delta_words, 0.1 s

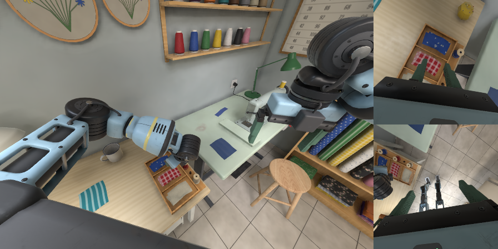R 231 240 214, 0 100 0, 97 0 -23, 110. L -71 516 342, -39 86 33, 63 -1 78, 42. Base. Camera 653, 0 65 76, 100 0 0

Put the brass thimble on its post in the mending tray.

R right 0 L left 18 up 6 away 5 tipaway 0 B500500500
